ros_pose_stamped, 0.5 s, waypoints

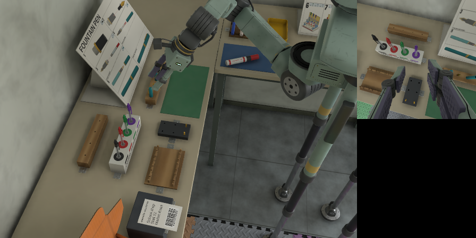R 650 220 1033, 49 23 -84, 44 -90 1, 40. Camera 273 958 1865, 24 -58 -78, -93 -38 0
pose: {position: {x: 0.6503, y: 0.2200, z: 1.0334}, orientation: {x: -0.935, y: -0.217, z: -0.275, w: 0.061}}
gripper: {position: 0.0400}

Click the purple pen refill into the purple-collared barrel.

finished: true
